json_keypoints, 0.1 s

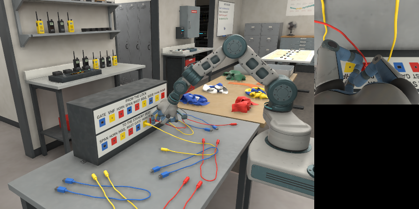R 669 -37 69, 53 0 -85, 60 71 37, 34, tips 0 -25 127, -23 0 99, 0 28 157, -28 0 157. Base. Camera -8 963 571, 54 -78 -31, -83 -56 -2
{"arm": {"points": [605.7, -37.3, 171.1, 652.9, -56.4, 59.2, 685.3, -18.5, 79.3], "thumb": [0.0, -24.6, 126.9], "index": [-23.4, 0.0, 98.5], "middle": [0.0, 28.2, 156.8], "ring": [-28.3, 0.0, 156.7]}, "base": [0.0, 0.0, 0.000]}

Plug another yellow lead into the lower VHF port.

{"arm": {"points": [594.8, -39.4, 181.0, 642.0, -58.8, 69.1, 674.5, -21.3, 89.1], "thumb": [0.0, -24.7, 127.0], "index": [-23.4, 0.0, 98.4], "middle": [0.0, 28.1, 157.1], "ring": [-28.6, 0.0, 156.7]}, "base": [0.1, 0.0, 0.000]}
